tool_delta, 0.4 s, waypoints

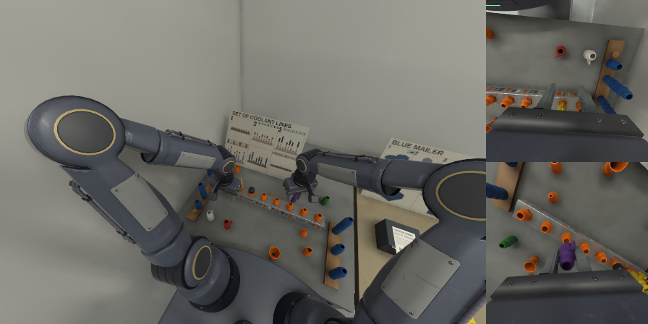R 210 600 331, 0 100 0, -98 0 -20, 30. L -66 590 331, 0 100 0, -91 0 40, 45. Base. Camera 742, 0 75 66, 100 0 0

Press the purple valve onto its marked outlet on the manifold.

R501498550500500502471 L500500500 B500500500
